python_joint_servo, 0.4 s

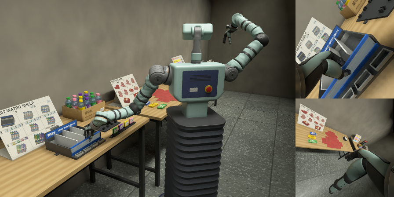R joints 7 130 23 86 152 -94 42, 381 -409 612, 0 0 -100, 100 0 0, 81, tips 13 -10 103, 18 89 104, 3 90 105. L joints 25 22 129 97 39 -104 -51, 23 685 44, -5 14 -99, -68 -73 -6, 0, tips 14 -34 104, 19 -45 105, 3 -45 105. Torso joints 374. Base. Camera -1418 581 759, 94 -18 -30, -19 -98 0
right.servo_j([0.115, 2.264, 0.397, 1.502, 2.651, -1.644, 0.724])
right.gripper.move(0.081)
right.move_thumb(0.013, -0.010, 0.103)
right.move_index(0.018, 0.089, 0.104)
right.move_middle(0.003, 0.090, 0.105)
left.servo_j([0.436, 0.392, 2.245, 1.685, 0.688, -1.818, -0.897])
left.gripper.move(0.000)
left.move_thumb(0.014, -0.034, 0.104)
left.move_index(0.019, -0.045, 0.105)
left.move_middle(0.003, -0.045, 0.105)
torso.move(0.374)
base.move(0.000, 0.000, 0.000)

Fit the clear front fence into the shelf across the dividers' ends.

right.servo_j([0.115, 2.265, 0.398, 1.503, 2.651, -1.643, 0.725])
left.servo_j([0.426, 0.381, 2.244, 1.663, 0.687, -1.785, -0.912])
left.move_thumb(0.015, -0.049, 0.097)
left.move_index(0.017, -0.036, 0.101)
left.move_middle(0.003, -0.040, 0.102)
